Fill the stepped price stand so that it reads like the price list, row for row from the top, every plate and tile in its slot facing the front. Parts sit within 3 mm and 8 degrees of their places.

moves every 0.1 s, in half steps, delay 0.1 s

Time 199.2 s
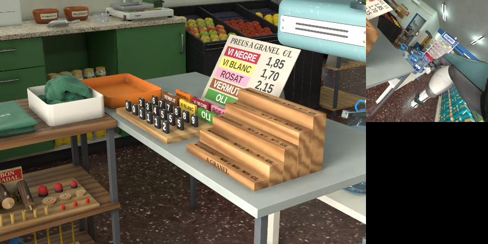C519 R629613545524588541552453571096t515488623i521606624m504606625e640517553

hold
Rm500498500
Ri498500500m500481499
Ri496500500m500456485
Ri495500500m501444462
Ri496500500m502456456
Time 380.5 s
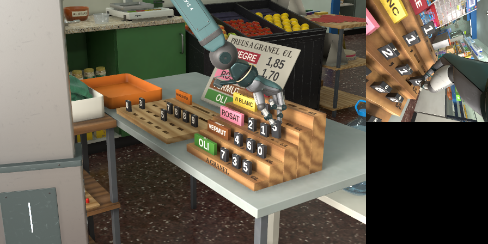C519 R565618586527591467587492549002t515535624i516557626m507545564e470504583

hold
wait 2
R500502500
R501506503499500502500
R501510503499498502500
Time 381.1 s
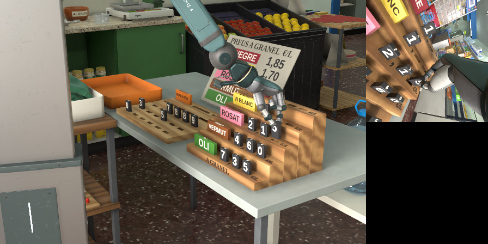C519 R565618586527591467587492549002t515535624i516557626m507545564e470504583

R499512502
R500512500
R500510500
R501508498500500500500
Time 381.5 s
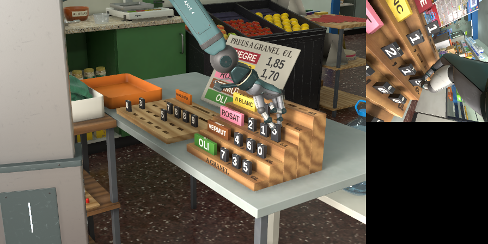C519 R565621586527591467586493550002t515535624i516557626m507545564e471506583

R502506496
R502508496
R501510498
R501510498
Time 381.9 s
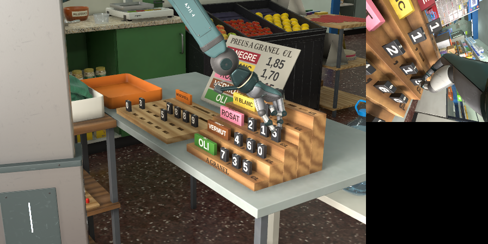C519 R565623586527591467586493550002t515535624i516557626m507545564e472507583

R501508498
hold
hold
R500500500
hold
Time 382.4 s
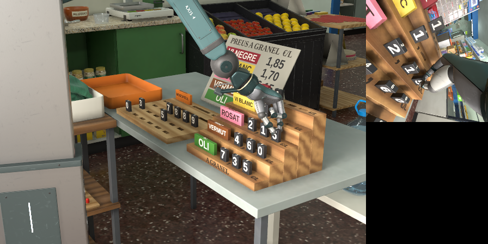C519 R565624586527590467586493550002t515535624i516557626m507545564e472509583

hold
Rt501504499i501495498
R498500499t500501500i500499500
R498500499500500500500t500498500i500502500
R496498498t500496500i499504500
R496486498t500493500i499508500m500500501
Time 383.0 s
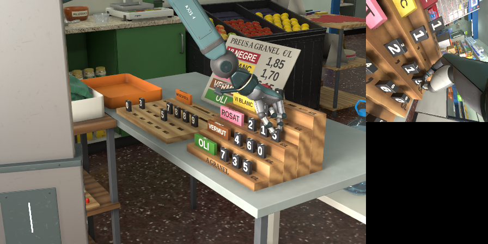C519 R565624586527590467586493550003t515534624i516558626m507545564e472508583

R496472498t500493500i499509500m500500502
R490452503t500496500i500506500m500497505
R481438510502500501500t500499500m500498505
R465428527505500504500m500500503
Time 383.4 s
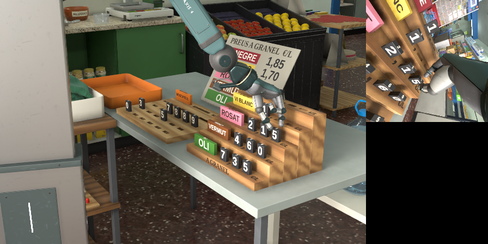C519 R564619585527590467586493550014t515527624i515567626m507544567e470504583

R450434544508500507500i500499500m500500502
R438454563511500509500m500500502
R430480575513500510500m500499503
R429500579514500512500m500500502
